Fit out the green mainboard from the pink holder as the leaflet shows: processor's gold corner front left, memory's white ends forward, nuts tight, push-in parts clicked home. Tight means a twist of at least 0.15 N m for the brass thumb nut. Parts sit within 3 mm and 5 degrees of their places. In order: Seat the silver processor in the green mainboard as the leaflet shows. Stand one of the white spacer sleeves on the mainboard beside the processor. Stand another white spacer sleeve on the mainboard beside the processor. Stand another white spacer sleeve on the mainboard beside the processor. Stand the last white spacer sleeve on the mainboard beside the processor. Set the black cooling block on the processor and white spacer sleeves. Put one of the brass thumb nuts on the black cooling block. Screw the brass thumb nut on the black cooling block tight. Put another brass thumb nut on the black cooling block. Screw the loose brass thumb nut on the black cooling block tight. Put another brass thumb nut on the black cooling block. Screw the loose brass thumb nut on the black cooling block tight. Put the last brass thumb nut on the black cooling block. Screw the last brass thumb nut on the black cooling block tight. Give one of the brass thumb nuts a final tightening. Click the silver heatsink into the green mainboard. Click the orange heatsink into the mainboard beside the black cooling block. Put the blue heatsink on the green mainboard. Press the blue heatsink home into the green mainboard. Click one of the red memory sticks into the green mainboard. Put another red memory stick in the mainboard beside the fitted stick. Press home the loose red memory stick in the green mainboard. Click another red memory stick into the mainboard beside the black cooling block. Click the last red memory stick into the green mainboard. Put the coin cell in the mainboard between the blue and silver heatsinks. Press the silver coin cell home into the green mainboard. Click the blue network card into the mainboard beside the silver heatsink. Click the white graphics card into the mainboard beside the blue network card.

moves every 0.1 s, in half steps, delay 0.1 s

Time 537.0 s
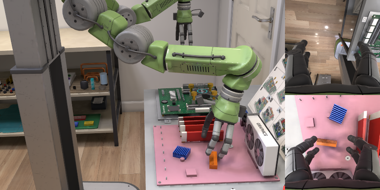C524 R546636460471596497503504600080t518452646i518548647m482548647r482452647e491567485 L544607632500600500506500400126t518574647i518426647m482426647r482574647e476572608

hold
hold
hold
R499492501501494499500t500503500i500497500m500497500r500502500
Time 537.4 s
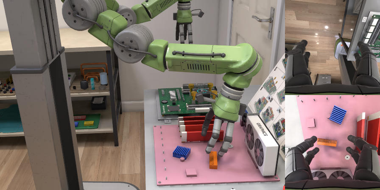C524 R546635460471596498503504600080t518452646i518548647m482548647r482452647e491567485 L544607632500600500506500400126t518574647i518426647m482426647r482574647e476572608

R497484503500486497500t500509500i500491500m500492500r500508500
R497484503500474494500t500512500i500488500m500488500r500512500
R497490503500466494500t500511500i500488500m500488500r500512500
R497492500502462493500t500511500i500488500m500488500r500512500
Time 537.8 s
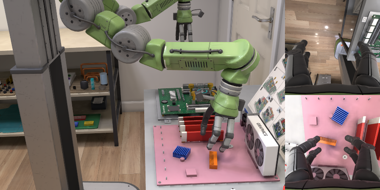C524 R546633460474596494490503599060t518462647i518538647m482539647r482461647e489567487 L544607632500600500506500400126t518574647i518426647m482426647r482574647e476572608

R500492500502460493500t500511500i500488500m500488500r500512500
R499494501502460493500t500512500i500488500m500488500r500512500
R499494501502462493500t500512500i500488500m500488500r500513500
R497496500502462493500t500511500i500488500m500488500r500512500
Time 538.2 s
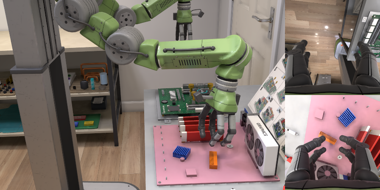C524 R546632460481598489463503593032t518477647i518524647m482525647r482475647e484569489 L544607632500600500506500400126t518574647i518426647m482426647r482574647e476572608

R497496500503460494500t500508498i500488497m500488497r500512497
R499496501505462493500t500501500i500498500m500498500r500502500
R500496500505462493500t500503500i500496499m500496499r500505499
R500496500506462495500t500512495i500483493m500483493r500518493
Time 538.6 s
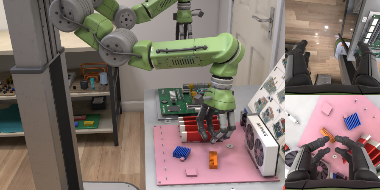C524 R546631460489599487439503579014t518485646i518514646m482515646r482485646e480570490 L544607632500600500506500400126t518574647i518426647m482426647r482574647e476572608

R501496499504460496500t500500501i500500501m500500501r500500501
R501498499504460496500r500495502
R501498499506462495500
R501498499507462496500t500498500m500503501
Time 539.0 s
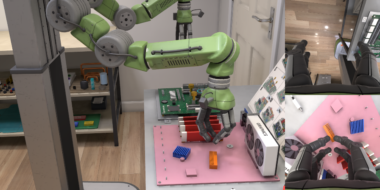C524 R547631460496599489419503559010t518486647i518512646m482513646r482488646e477571491 L544607632500600500506500400126t518574647i518426647m482426647r482574647e476572608

R501498499507462496500
R500502500506460497500
R501502499506460497500
R501502499507462499500
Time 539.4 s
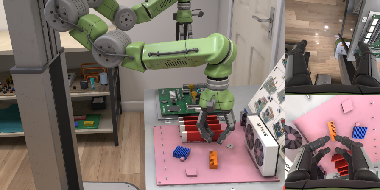C524 R548631460500600493406503534013t518485646i518514647m482514647r482486646e475571490 L544607632500600500506500400126t518574647i518426647m482426647r482574647e476572608

R501502499507462499500
R500506500507464499500
R499510499506468500500
R499514499504480499500
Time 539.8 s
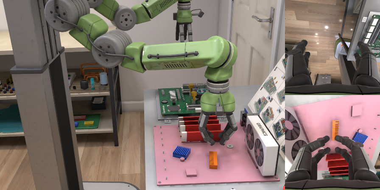C524 R549633460502600498400502508013t518485646i518514647m482514647r482486646e475571489 L544607632500600500506500400126t518574647i518426647m482426647r482574647e476572608

R499518499501492499500
hold
R499504501
hold
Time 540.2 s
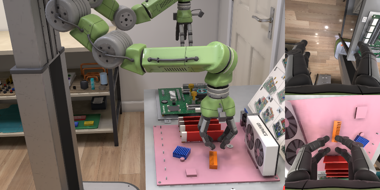C524 R549635460502600500400502502013t518485646i518514647m482514647r482486646e475571488 L544607632500600500506500400126t518574647i518426647m482426647r482574647e476572608

hold
hold
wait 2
R493484493500506500500
R491472484500514500500
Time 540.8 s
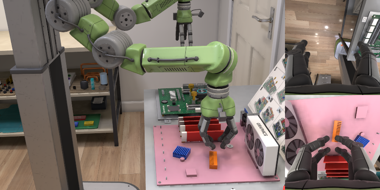C524 R549635460502600500400502503013t518485646i518514647m482514647r482486646e475571489 L544607632500600500506500400126t518574647i518426647m482426647r482574647e476572608

R487480474500522500500
R486500467500526500500
R488516475500518500500
R495522488
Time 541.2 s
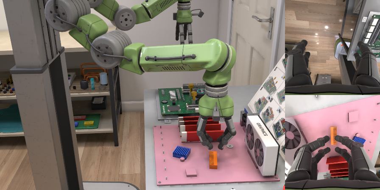C524 R546633454502600499402503518013t518485646i518514647m482514647r482486646e475571487 L544607632500600500506500400126t518574647i518426647m482426647r482574647e476572608

R499516499
hold
hold
hold
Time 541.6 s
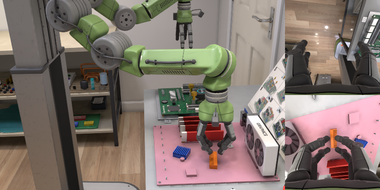C524 R546636454502600499402502519013t518485646i518514647m482514647r482486646e475571487 L544607632500600500506500400126t518574647i518426647m482426647r482574647e476572608

R497498500
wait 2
R499512501503500503500
R500522503503498506500
R501526501
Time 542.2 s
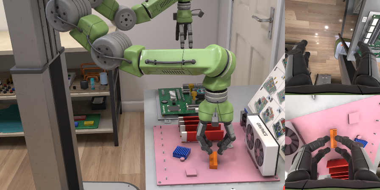C524 R546637454501600500402501519013t518485646i518514647m482514647r482486646e476571486 L544607632500600500506500400126t518574647i518426647m482426647r482574647e476572608

R501518501500498500500
R499510501
hold
hold
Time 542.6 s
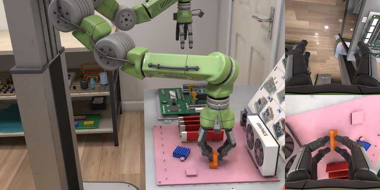C524 R547641454500600500402500518013t518485646i518514647m482514647r482486646e477572486 L544607632500600500506500400126t518574647i518426647m482426647r482574647e476572608

hold
Rt500502500i500497500m500497500r500502500
Rt500504500i500495500m500495500r500504500
Rt500504500i500495500m500495500r500505500
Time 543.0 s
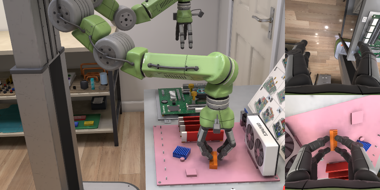C524 R547641454500600500402500518010t518487646i518513647m482513647r482487646e477572486 L544607632500600500506500400126t518574647i518426647m482426647r482574647e476572608

Rt500504500i500494500m500495500r500505500
Rt500504500i500494500m500495500r500505500
Rt500504500m500495500r500505500
Rt500504501r500504500
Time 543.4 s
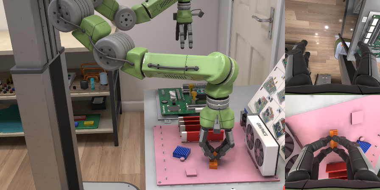C524 R547641454500600500402500518000t518492646i518506647m482507647r482492647e477572486 L544607632500600500506500400126t518574647i518426647m482426647r482574647e476572608

Rt500502499i500495498m500495498r500504498
Rt500504498i500492497m500492497r500507497
Rt500504498r500507497
hold
R497498500
R497488500
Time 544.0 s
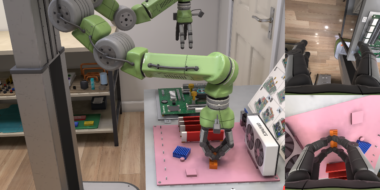C524 R547641454500600500402500518000t518493647i518505647m482506647r482493647e477572486 L544607632500600500506500400126t518574647i518426647m482426647r482574647e476572608

R497478500i500494497m500494497
R499480501
Rr500506497
Rt500503498i500495497
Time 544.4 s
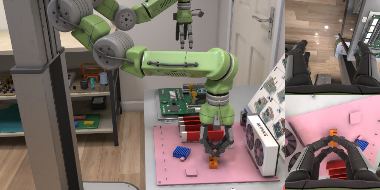C524 R547638454500600500402500518000t518493647i518505647m482506647r482493647e476571486 L544607632500600500506500400126t518574647i518426647m482426647r482574647e476572608

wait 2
Rr500505498
R498490504i500495498m500495498
R498474510
R504458529
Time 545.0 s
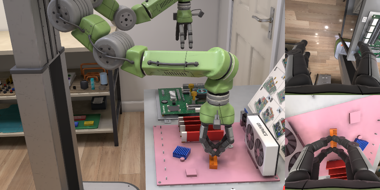C524 R547637455500600500402500518000t518493646i518505647m482506647r482493647e476571486 L544607632500600500506500400126t518574647i518426647m482426647r482574647e476572608

R510452558500498500500
R515456584500496500500
R518466600500494500500
R522474607t500502499
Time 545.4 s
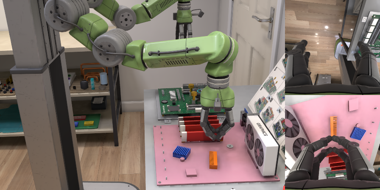C524 R549628468501600500401501516000t518493646i518505647m482506647r482493647e475570492 L544607632500600500506500400126t518574647i518426647m482426647r482574647e476572608

R522482610500494500500i500496498m500496498r500504498
R522484610501494499500
R522484610501494499500
R521482611501494499500
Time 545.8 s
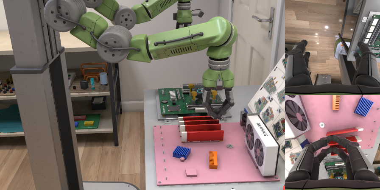C524 R554624490501600499401501512000t518492646i518505646m482506647r482493646e478569498 L544607632500600500506500400126t518574647i518426647m482426647r482574647e476572608

R519482610501494499500
R521484608501494499500m500496498r500504498
R521484608501494499500
R522484610501492499500
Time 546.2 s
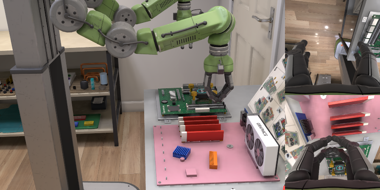C524 R559621513501600499400502508000t518492646i518505646m482506647r482493646e483567506 L544607632500600500506500400126t518574647i518426647m482426647r482574647e476572608

R522488610501494499500m500496498
R521494608501494499500
R521500608501494499500
R521512603
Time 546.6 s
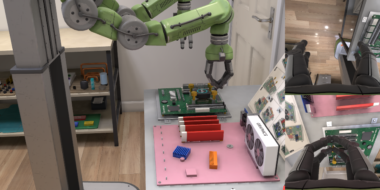C524 R564619533502600499400502504000t518492646i518505646m482506646r482493646e489564513 L544607632500600500506500400126t518574647i518426647m482426647r482574647e476572608

R520526593501496499500
R515542573
R509550546503498497500m500497498
R503548519
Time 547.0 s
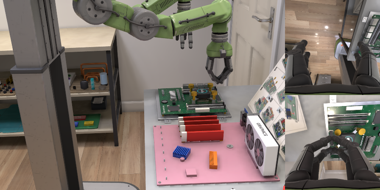C524 R568624553501600498400501501000t518492646i518505646m482506646r482493646e497560523 L544607632500600500506500400126t518574647i518426647m482426647r482574647e476572608

R500538503
R500522497r500503498
R499510496
hold
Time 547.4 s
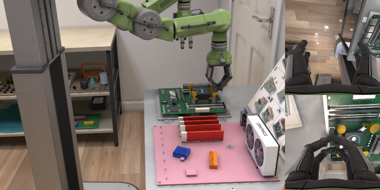C524 R569633556502600499400502500000t518492646i518505646m482506646r482493646e498561524 L544607632500600500506500400126t518574647i518426647m482426647r482574647e476572607

hold
hold
hold
hold
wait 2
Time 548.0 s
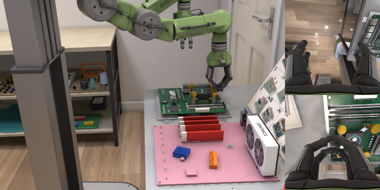C524 R569633556502600500400502500000t518492646i518505646m482506646r482493645e498561524 L544607632500600500506500400126t518574647i518426647m482426647r482574647e476572608

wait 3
R496480493t500498500i500501500m500501500r500499500
R494464484500502500500t500481502i500519503m500519503r500482503
R488460460500512500500t500467502i500538502m500538502r500463502
R480468434500522500500t500464500i500541500m500540500r500460501
